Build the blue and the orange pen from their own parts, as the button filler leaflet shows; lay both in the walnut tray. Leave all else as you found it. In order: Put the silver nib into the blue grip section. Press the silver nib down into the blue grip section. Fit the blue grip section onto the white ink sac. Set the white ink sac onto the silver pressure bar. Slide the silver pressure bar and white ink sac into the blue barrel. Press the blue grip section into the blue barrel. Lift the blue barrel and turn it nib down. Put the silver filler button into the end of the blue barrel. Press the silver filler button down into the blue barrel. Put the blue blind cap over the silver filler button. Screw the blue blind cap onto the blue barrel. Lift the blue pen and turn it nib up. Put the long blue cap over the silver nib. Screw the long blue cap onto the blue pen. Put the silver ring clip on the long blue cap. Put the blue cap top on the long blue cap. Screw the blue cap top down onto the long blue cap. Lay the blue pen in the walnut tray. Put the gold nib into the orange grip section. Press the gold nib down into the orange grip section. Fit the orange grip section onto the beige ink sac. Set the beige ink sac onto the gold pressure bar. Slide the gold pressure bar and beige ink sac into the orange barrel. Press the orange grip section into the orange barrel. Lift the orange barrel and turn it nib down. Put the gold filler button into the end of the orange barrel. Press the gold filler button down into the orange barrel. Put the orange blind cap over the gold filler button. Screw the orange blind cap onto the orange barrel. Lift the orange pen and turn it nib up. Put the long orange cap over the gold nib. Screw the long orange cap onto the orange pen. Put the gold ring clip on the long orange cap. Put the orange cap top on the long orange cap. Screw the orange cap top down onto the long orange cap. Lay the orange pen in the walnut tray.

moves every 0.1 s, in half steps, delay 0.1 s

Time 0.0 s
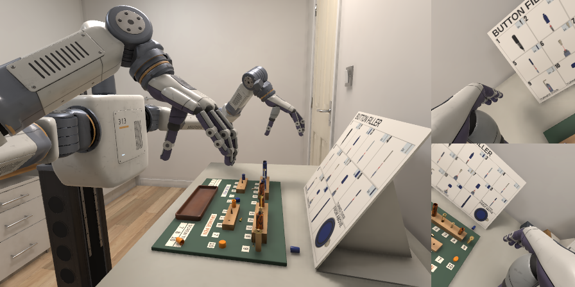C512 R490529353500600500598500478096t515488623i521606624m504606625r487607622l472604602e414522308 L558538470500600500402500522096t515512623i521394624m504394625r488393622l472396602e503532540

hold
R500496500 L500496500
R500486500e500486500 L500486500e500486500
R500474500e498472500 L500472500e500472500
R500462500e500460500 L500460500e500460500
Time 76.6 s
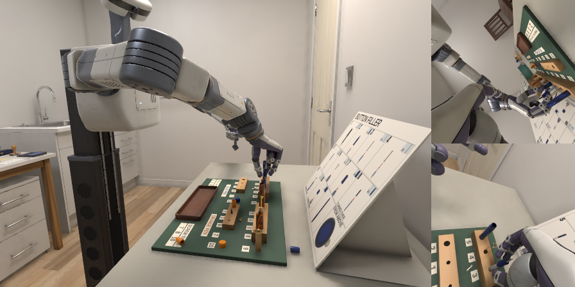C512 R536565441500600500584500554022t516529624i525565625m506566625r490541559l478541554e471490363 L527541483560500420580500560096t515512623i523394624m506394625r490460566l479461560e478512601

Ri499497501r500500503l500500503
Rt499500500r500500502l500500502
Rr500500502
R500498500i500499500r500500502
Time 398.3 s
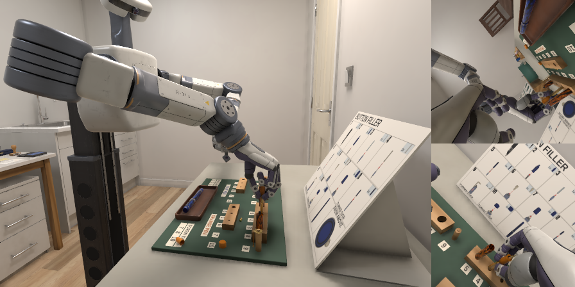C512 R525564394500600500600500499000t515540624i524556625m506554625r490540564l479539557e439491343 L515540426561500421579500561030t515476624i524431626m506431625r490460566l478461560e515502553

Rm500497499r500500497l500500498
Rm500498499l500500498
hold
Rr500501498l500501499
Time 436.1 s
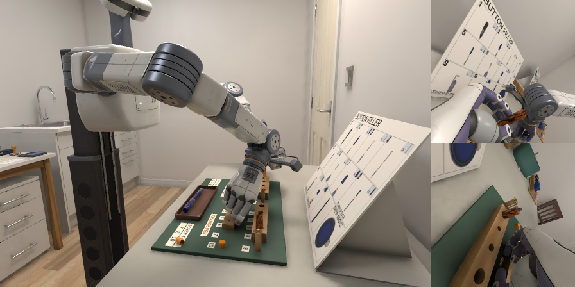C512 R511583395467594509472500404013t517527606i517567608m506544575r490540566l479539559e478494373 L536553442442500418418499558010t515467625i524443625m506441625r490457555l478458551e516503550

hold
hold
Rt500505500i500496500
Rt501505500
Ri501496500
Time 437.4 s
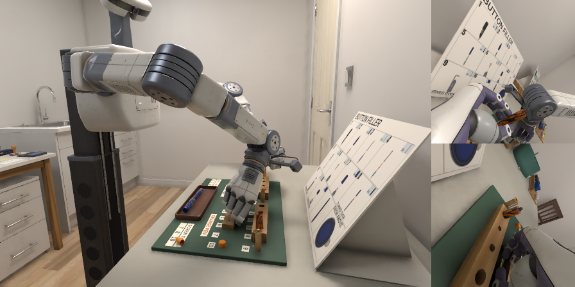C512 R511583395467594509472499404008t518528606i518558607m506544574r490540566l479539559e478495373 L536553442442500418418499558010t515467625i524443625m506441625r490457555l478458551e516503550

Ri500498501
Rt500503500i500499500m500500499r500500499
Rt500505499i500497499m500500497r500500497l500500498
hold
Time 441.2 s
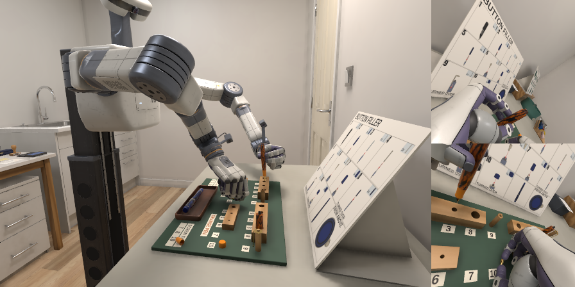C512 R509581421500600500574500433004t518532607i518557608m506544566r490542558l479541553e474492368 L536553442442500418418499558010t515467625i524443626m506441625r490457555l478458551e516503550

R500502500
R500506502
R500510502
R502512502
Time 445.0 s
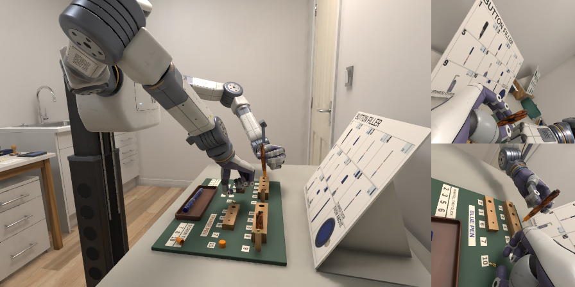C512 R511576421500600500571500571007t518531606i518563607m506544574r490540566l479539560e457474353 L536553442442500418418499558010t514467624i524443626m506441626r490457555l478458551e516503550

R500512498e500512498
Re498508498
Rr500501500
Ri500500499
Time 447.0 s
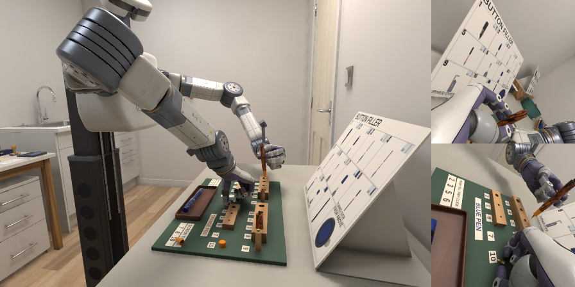C512 R511583421500600500571500571007t518531607i518563607m506544574r490540566l479539560e455486351 L536553442442500418418499558010t514467624i524443626m506441626r490457555l478458551e516503550

hold
Rt500502500i501495500 Lt503491498
Ri501495500
Rt500496500i501495500
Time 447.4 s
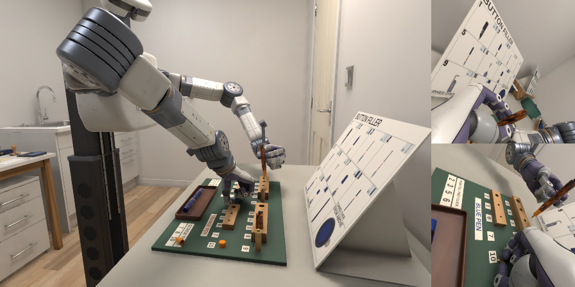C512 R511583421500600500571500571000t518537606i519556608m506544574r490540566l479539560e455486351 L536553442442500418418499558010t515467624i524443626m506441625r490457555l478458551e516503550

Rt500496500i500495500
Rt500501499i500498499r500500499l500500499
Rt500505499i500498498m500500497r500500497l500500497
Rt500506498
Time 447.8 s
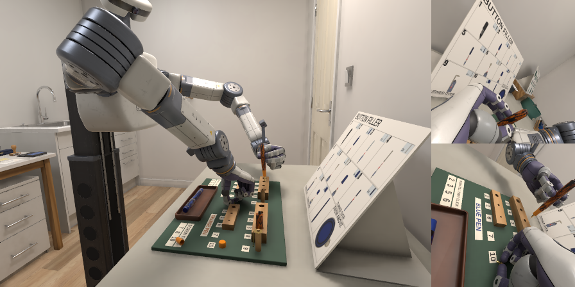C512 R511583421500600500571500571000t518535606i519552607m506544574r490540566l479539559e455486351 L536553442442500418418499558010t515467625i524443626m506441625r490457555l478458551e516503550

Ri500498499m500500497r500500497l500500497
Rm500500497r500500497l500500498
Rt501503499i501496498m500500497l500500498
Rm500500497r500500497l501501498
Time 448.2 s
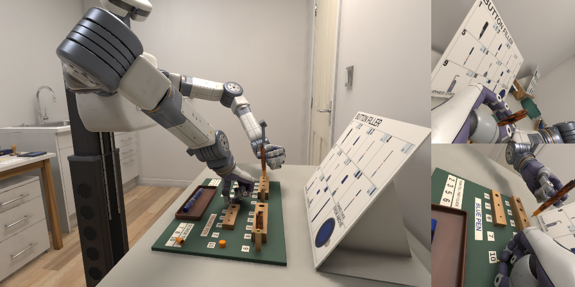C512 R511583421500600500571500571000t517536606i519553608m507544570r491540562l479539556e455486351 L536553442442500418418499558010t515467625i524443626m506441625r490457555l478458551e516503550

Rm500500497l501501498
R500498500
R500496500m500500497r499501498l500501498e498502498
R500490500e491504495
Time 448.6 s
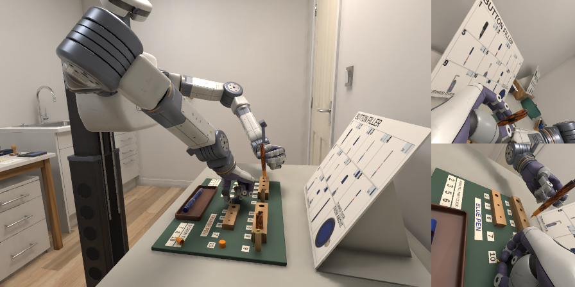C512 R511583421500600500571500571000t518536606i519553608m507544566r491540559l479540553e455486351 L536553442442500418418499558010t515467625i524443626m506441625r490457555l478458551e516503550

R500484500e489500492
R500468500e485494494
R502448502499498496500i500497498r500502499e479486489
R501430504495492489500e474476486
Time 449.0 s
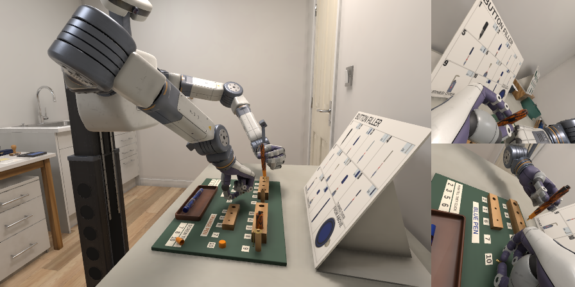C512 R511578421500600500571500571000t518536606i519553608m507544564r490541558l479541552e453486349 L536553442442500418418499558010t515467625i524443626m506441625r490457555l478458551e516503550

R501420506491484477500
R503418508485474463500
R505426511479468450500
R508436515478464442500
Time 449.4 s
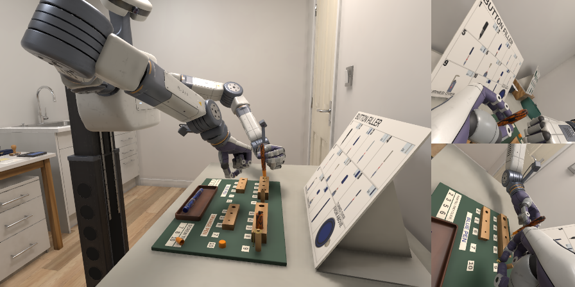C512 R512561423521597493559493580000t518536606i519553607m507544564r490543557l479541552e446481346 L536553442442500418418499558010t515467625i524443626m506441625r490457555l478458551e516503550

R512440518479464438500
R516446518479468436500
R521448521479470432500
R527456524479470432500 Lt501490497
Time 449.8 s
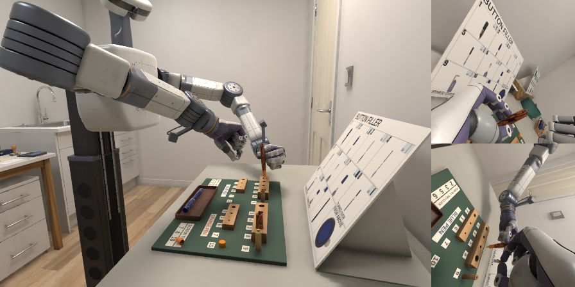C512 R517548426564576489532486594000t518536606i519553607m507544564r490543557l479541552e438486343 L536553442442500418418499558010t515467625i524443626m506441625r490457555l478458551e516503550

R532462527482470431500
R540468528482472431500
R544474531484474431500e498586516
R547482535485478437500
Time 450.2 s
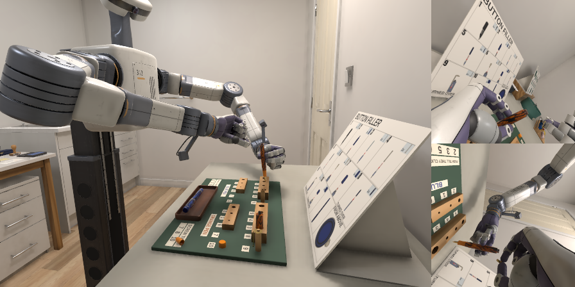C512 R525538432594535498506491599000t518536606i519553607m507544564r490543557l479541552e435499343 L536553442442500418418499558010t515467624i524443626m506441625r490457555l478458551e516503550

R549492537487482448500
R546502533491488462500
R535510523495494479500
R522512515497498490500
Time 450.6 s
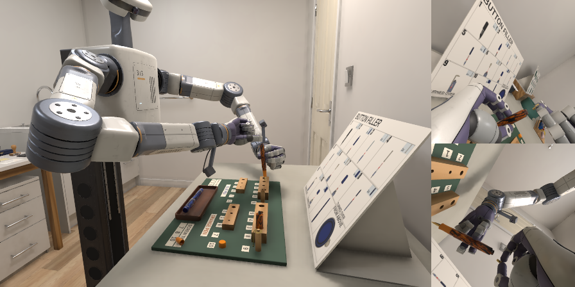C512 R535536440600503507493499600000t518536606i519553607m507544564r490543557l479541552e437518349 L536553442442500418418499558010t515467624i524443626m506441625r490457555l478458551e516503550

R511510510
R503508505
hold
hold
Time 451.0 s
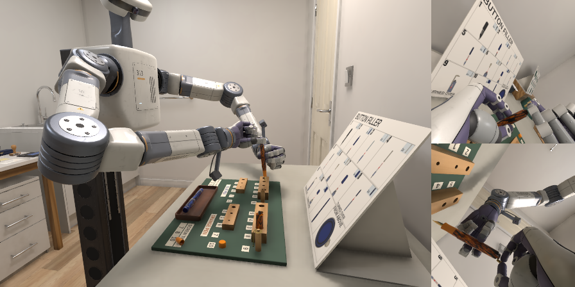C512 R537538441600500508492500600000t518536606i519553607m507544564r490543557l479541552e438524352 L536553442442500418418499558010t515467624i524443626m506441625r490457555l478458551e516503550

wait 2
R500498500 L500500500502500498500
R498496500 L500502500504500499500e497500510
R498494500500500502500 L500502500508500497500e499496510
R498494500 L500504500510500497500
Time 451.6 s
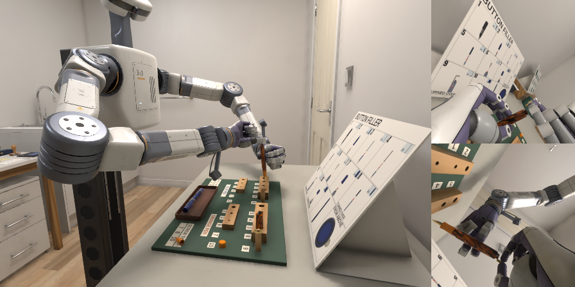C512 R537538441600501508492500600000t518536606i519553607m507544564r490543557l479541552e438524352 L536553442442502418418499558010t515467624i524443626m506441625r490457555l478458551e516503551

R498496500500500502500t499504498 L500508500508500497500
R498500500500500502500 L500516500
R500510500 L500520500502500498500
R500520500 L500522500
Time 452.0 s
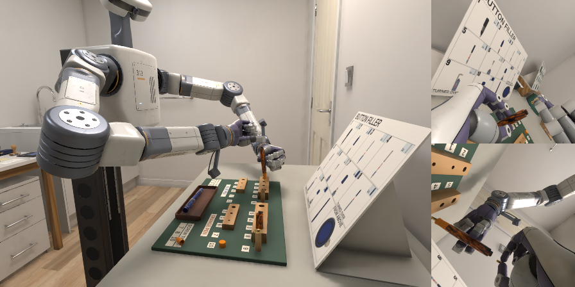C512 R537537441600502508492500600000t517536606i519553608m507544564r490543557l479541552e439521351 L536556442442507419418497558010t514467624i524443626m506441625r490457555l478458551e516502551

R500524500 L500524500
R500522500 L500526500
R502522500500500502500 L502524500
R502520498 L504518503
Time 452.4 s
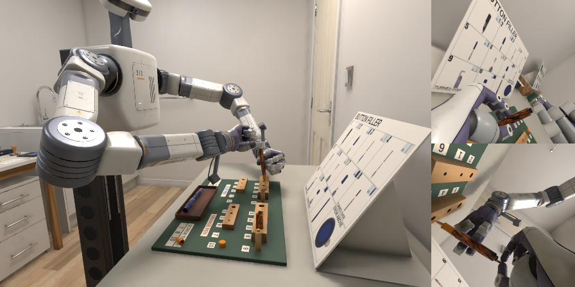C512 R536542441600503508492500600000t517536606i519553608m507544564r490543557l479541552e437527353 L536559442442507419418498558010t518467625i524443626m506441625r490457555l478458551e516505549

R502514498 L502514502t497490497
R502508500
Rt501502499i501498499m500500501r500500501
R502504500i500498499m500500502r500499502l500500501 L502510502t495490497
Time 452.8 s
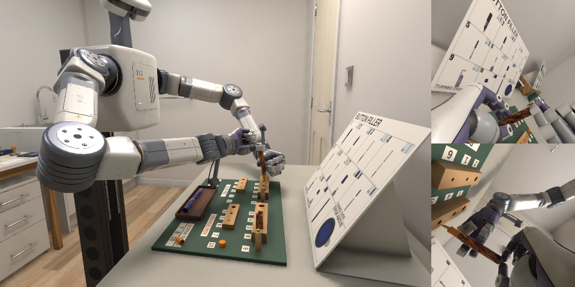C512 R536544441600503508492500600000t516536606i519553608m507544564r490543557l479541552e436529354 L536560442442507419418498558011t518467625i524443626m506441625r490457555l478458551e515506549

Rm500500503l500499502
Rr500499502
Rt501503499i500497499
R502500500
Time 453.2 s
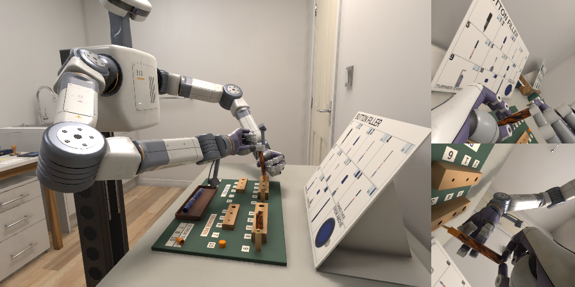C512 R536544441600503508492500600000t516536606i519553608m507544567r490541560l478540554e436529354 L536560442442507419418498558010t516467625i524443626m506441625r490457555l478458551e515506549

R504496501t502504499i501496498m500500499r500500499
R504492501l500501499
R504490499t501503499i500497498
R502486498m500500501r500500501l501500500 L502508502
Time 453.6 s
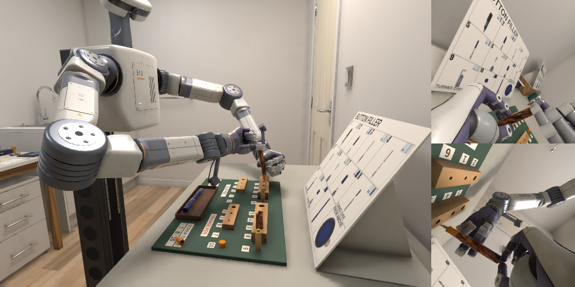C512 R537543441600503508492500600000t517536607i519553608m507544566r490541559l478541553e437527353 L536560442442507419418498558010t516467625i524443626m506441625r490457555l478458551e515506549

R502482500l501499501 L502506502
R502478500 L502502502
R502478500 L502498502
R500482500 L502496502
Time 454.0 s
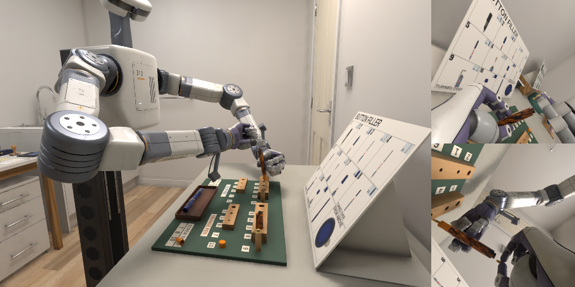C512 R537539441600503508492500600000t517536606i519553608m507544567r490541560l479540554e438524352 L536560442442508419418497558010t515467624i524443626m506441626r490457555l478458551e515505549

R498488500 L502494502
R500492498
R500496500 Lt501491497i499505498
hold
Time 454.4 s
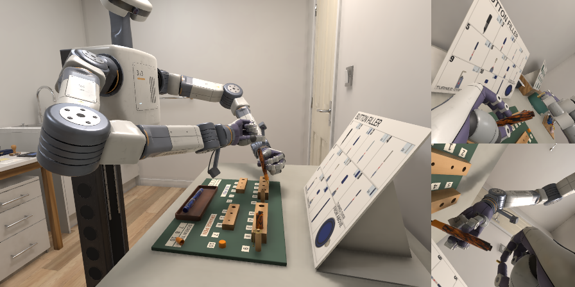C512 R537536441600503508492500600000t517536606i519553608m507544567r490541560l479540554e439520351 L536559442442508419418497558010t513467624i524444626m506440626r490457555l478458551e516504550

hold
hold
Ri501497498 L500498498501502504500
Rr500500499 L502498498501506508500
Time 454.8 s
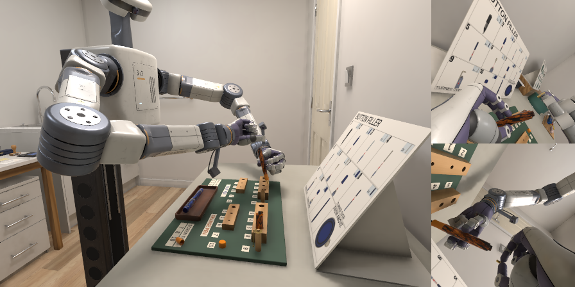C512 R537536441600503508492500600000t517536606i519553608m507544567r490541560l479540554e439520351 L536559442442508419418497558010t513467624i524444625m506440626r490457555l478458551e516504550

L502498498502510512500e504496486
Rm500500499l500501500 L502500498504512517500e502502488
L503500496503512519500t502490498
Rt500504498l500501499 L504500499504512517500e503502482
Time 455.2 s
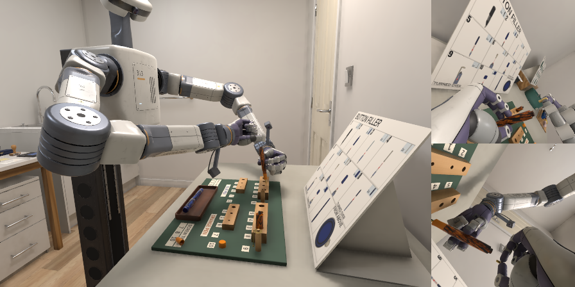C512 R537536441600503508492500600000t517536606i519553608m507544567r490541560l479540554e439520351 L536558442436503423424488563010t513467624i524444625m506440626r490457555l478458551e516503548

L504500499504512517500
L502500498504512517500
Rr499501499 L501500496502510512500
Rt501504498m500500499 L502502498501504506500
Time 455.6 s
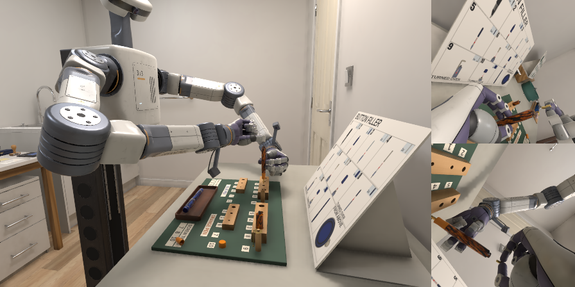C512 R537536441600503508492500600000t517536606i519553608m507544566r490541559l478541553e439520351 L537558442430497429431477569010t514467625i524444625m506440626r490457555l478458551e517503543

Ri500496498 L500502500502502502500
hold
L500500500
Rr500500499l500500499
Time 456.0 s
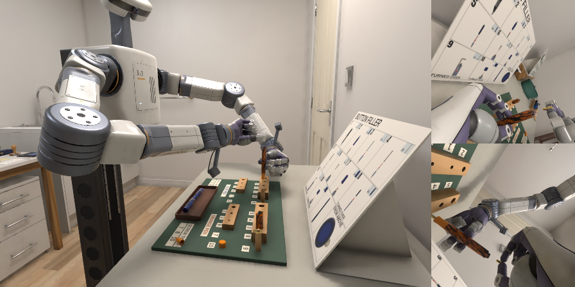C512 R537536441600503508492500600000t518536606i519553608m507544565r490542559l478541553e439520351 L537558442429496430433475570010t514467625i524444625m506440626r490457555l478458551e517503541

Rm500500499
L500500500498500500500t503490497
hold
L502502500498500500500
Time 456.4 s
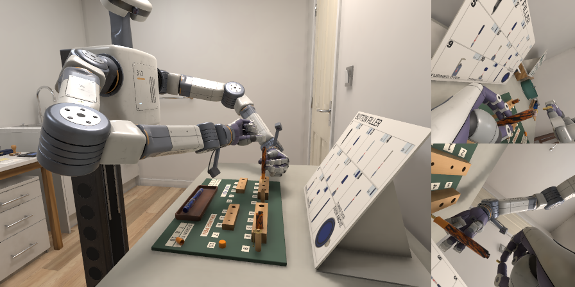C512 R537536441600503508492500600000t518536606i519553608m507544565r490542558l478541552e439520351 L537558442429496430433476570010t515467625i524444625m506440626r490457555l478458551e517503541

L502504500496500497500
L500506500
L500508500
L500508500
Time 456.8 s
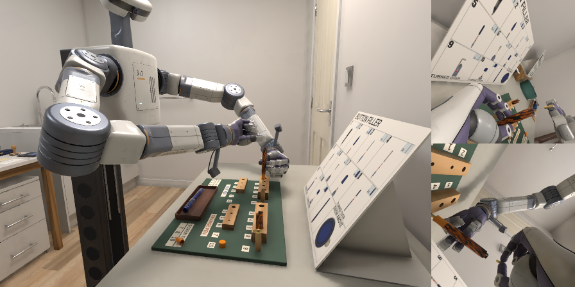C512 R537537441600503508492500600000t518536606i519553608m507544565r490542558l478541552e439520351 L537559442428495430433478571010t515467624i524443626m506440626r490457555l478458551e517505541

L500506500
L500504500
Lt500491498
hold
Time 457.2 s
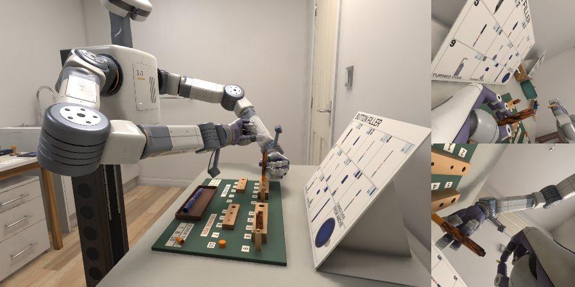C512 R537536441600503508492500600000t518536606i519553608m507544565r490542558l478541552e439520351 L537560442428495430433478571010t515467624i524443626m506440626r490457555l478458551e517506540

hold
hold
R500502500500500502500 L500500500498500500500
R500504500501500506500 L500502500498500498500
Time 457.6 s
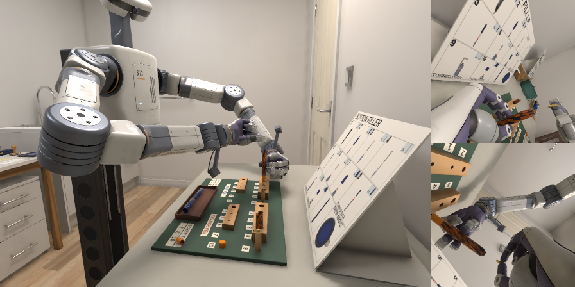C512 R537537441600503508492500600000t518536606i519553608m507544565r490542558l478541552e440520351 L537560442428495430433478571011t515467625i524443626m506440626r490457555l478458551e517506540

R500508500505500511500 L500506500496500497500
R500510498506500513500 L500508500497500495500
R500510498504500513500 L500512500496500497500
R500512500504500513500 L500512500
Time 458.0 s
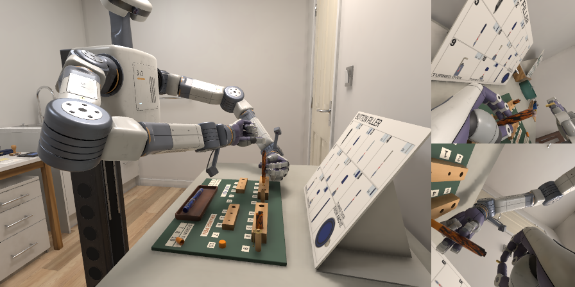C512 R537538441599510508492497600000t518536606i519553608m507544565r490542558l478541552e440518350 L537561442428495430432481571011t515467625i524443626m506440626r490457555l478458551e516508540

R500516500503500508500 L498512500
R500522500 L500508500e495512503
R500522500500500502500
R500520500
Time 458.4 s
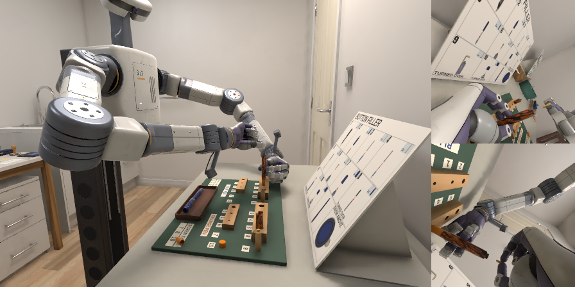C512 R537542441599515508493495600000t518536606i519553608m507544565r490542558l478541552e441518350 L537564442428495431432482571011t515467625i524443626m506440626r490457555l478458551e515511539

R500514500
R500508500 L500502500
hold
R500502500
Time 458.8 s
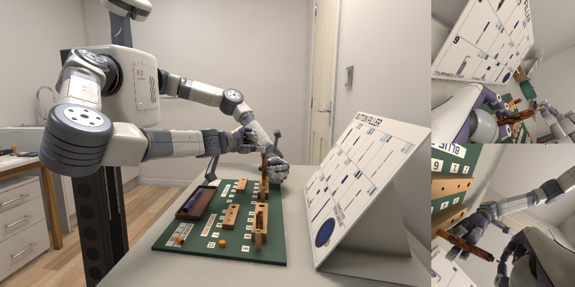C512 R537545441598516508493495600000t518536606i519553608m507544565r490542558l478541552e440521351 L537564442428495430432482571011t515467625i524443626m506440626r490457555l478458551e515511540

hold
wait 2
R498502498
R498506498
R498508498e496506501
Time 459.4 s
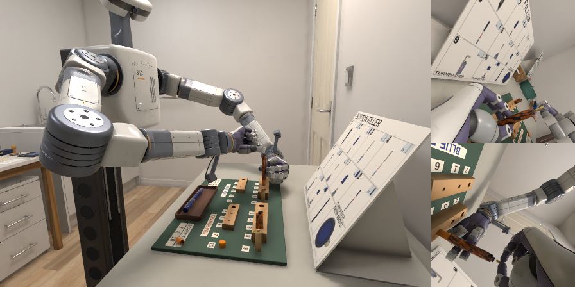C512 R536546441598516508493495600000t518536606i519553608m507544565r490542558l478541552e439521351 L537564442428495430432482571011t515467625i524443626m506440626r490457555l478458551e515511540

R500508500e496508501
R500510500e495510503
R500510500e495510503
R500506500e498506502
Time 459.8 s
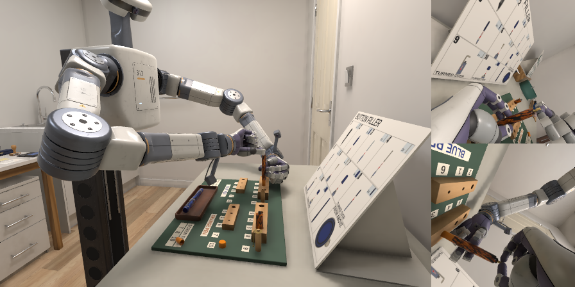C512 R536547441598516508493495600000t518536606i519553608m507544565r490542558l478541552e439523352 L537564442428495430432482571011t515467625i524443626m506440626r490457555l478458551e515511540

Re498504502 Lt502490497m500505498
R500502500t500503499i501497498
Rm500500502r500500501l501500501
Rr500500502l501499502
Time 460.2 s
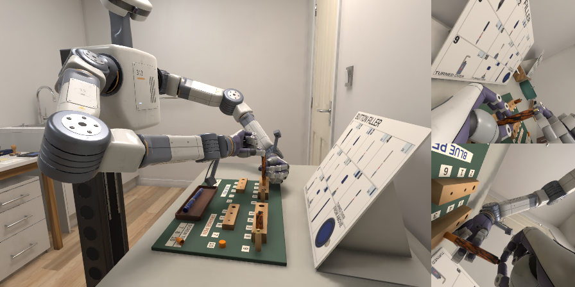C512 R536548441598516508493495600000t517536606i519553608m507544565r490542558l478541552e438524352 L537564442428495430432482571010t515467625i524443626m506440626r490457555l478458551e515511539

Rm500500503
hold
Rt500502499i500498499m500500501
Rt500501500i500499500m500500499
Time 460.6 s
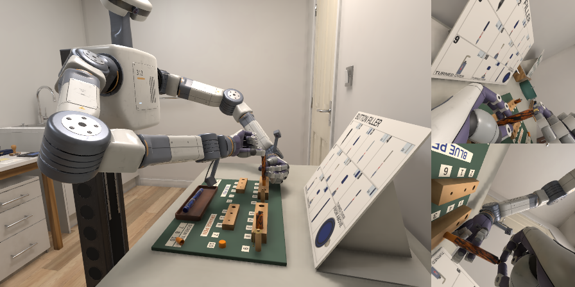C512 R536548441598515508493495600000t517537607i519553608m507544567r490542560l479540554e438524352 L537564442428495430432482571010t515467625i524443626m507440626r490457555l478458551e515511539

Rt500499500i500501500r500500499
Rt500496500i500504500
Rt500494501i499507500r500499500
Rt500490501i498515499m500500503r500499503l500500502
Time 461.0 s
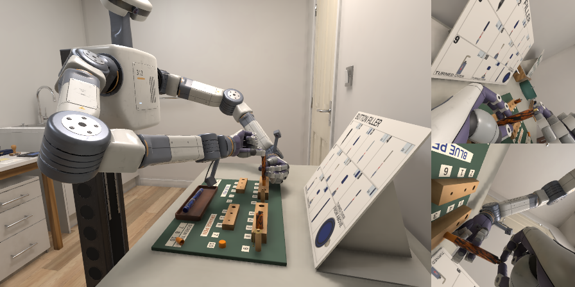C512 R536548441598516508493495600000t517536607i519554608m507544567r490542559l479540554e438524352 L537564442428495430432482571010t515467625i524444625m507440626r490457555l478458551e515511539

Rt500494501i498512499m500500505r500498503l501499503
Rt500497499i499506499m499500506r500498503l501498503
Rr500500502l501499503
Ri500499500m500500503r500500502l500500502
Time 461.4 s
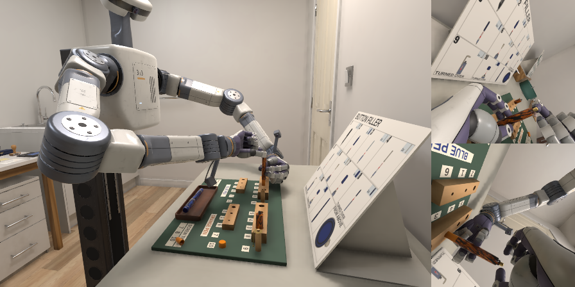C512 R536548441598516508493495600013t517528607i517568607m506544572r490539563l479539557e438524352 L537564442428495430432482571010t515467625i524444625m507441626r490457555l478458551e515511539

Rr500500502
Rm500500501r500500502l500500501
hold
R500498500
R500494500502500500500
R500486500504500503500
